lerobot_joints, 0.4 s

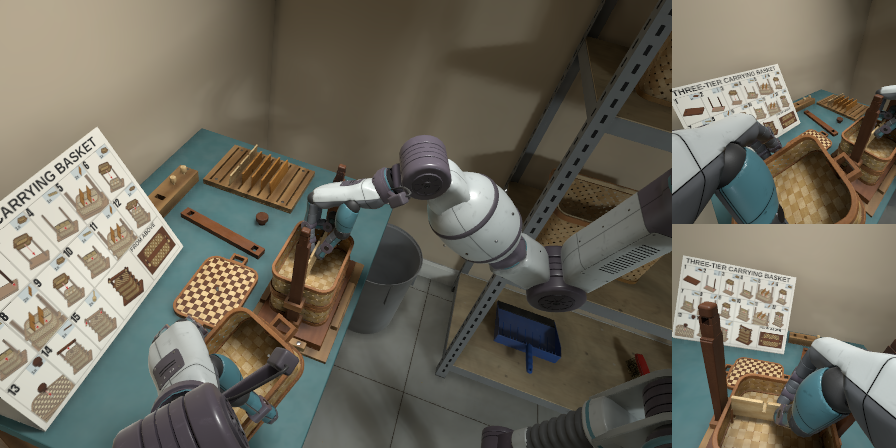R joints 19 13 -10 127 11 -86 38, 598 -130 152, 11 34 -93, 97 -23 3, 0, tips 21 49 153, 24 69 155, 9 56 78. L joints 88 65 -90 109 94 -36 21, 631 184 214, -21 -42 -88, -90 44 1, 119, tips 23 25 147, 30 -116 154, 5 -115 154. Torso joints 542. Base. Camera 487 456 795, 10 -71 -69, -95 -28 15
{"right_j1.pos": 19.0, "right_j2.pos": 12.5, "right_j3.pos": -9.5, "right_j4.pos": 126.9, "right_j5.pos": 11.3, "right_j6.pos": -86.5, "right_j7.pos": 37.7, "right_grip.pos": 0, "right_thumb_x.pos": 21.4, "right_thumb_y.pos": 49.4, "right_thumb_z.pos": 153.4, "right_index_x.pos": 24.5, "right_index_y.pos": 68.6, "right_index_z.pos": 155.0, "right_middle_x.pos": 8.8, "right_middle_y.pos": 56.2, "right_middle_z.pos": 78.2, "left_j1.pos": 87.5, "left_j2.pos": 64.8, "left_j3.pos": -90.2, "left_j4.pos": 109.3, "left_j5.pos": 94.2, "left_j6.pos": -35.5, "left_j7.pos": 20.6, "left_grip.pos": 100, "left_thumb_x.pos": 23.2, "left_thumb_y.pos": 24.5, "left_thumb_z.pos": 147.1, "left_index_x.pos": 29.6, "left_index_y.pos": -115.6, "left_index_z.pos": 153.5, "left_middle_x.pos": 5.4, "left_middle_y.pos": -114.8, "left_middle_z.pos": 154.5, "t1.pos": 541.8, "forward.pos": 0.0, "left.pos": 0.0, "turn_left.pos": 0.0}

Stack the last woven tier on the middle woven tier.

{"right_j1.pos": 17.5, "right_j2.pos": 12.5, "right_j3.pos": -9.7, "right_j4.pos": 125.7, "right_j5.pos": 10.9, "right_j6.pos": -83.7, "right_j7.pos": 37.4, "right_grip.pos": 0, "right_thumb_x.pos": 22.2, "right_thumb_y.pos": 58.6, "right_thumb_z.pos": 150.0, "right_index_x.pos": 25.6, "right_index_y.pos": 60.0, "right_index_z.pos": 151.9, "right_middle_x.pos": 8.8, "right_middle_y.pos": 56.2, "right_middle_z.pos": 78.0, "left_j1.pos": 87.5, "left_j2.pos": 64.8, "left_j3.pos": -90.1, "left_j4.pos": 109.3, "left_j5.pos": 94.2, "left_j6.pos": -35.6, "left_j7.pos": 20.6, "left_grip.pos": 88, "left_thumb_x.pos": 21.1, "left_thumb_y.pos": 19.5, "left_thumb_z.pos": 148.8, "left_index_x.pos": 29.5, "left_index_y.pos": -111.5, "left_index_z.pos": 153.9, "left_middle_x.pos": 5.8, "left_middle_y.pos": -104.4, "left_middle_z.pos": 153.5, "t1.pos": 541.8, "forward.pos": -0.1, "left.pos": 0.0, "turn_left.pos": 0.0}
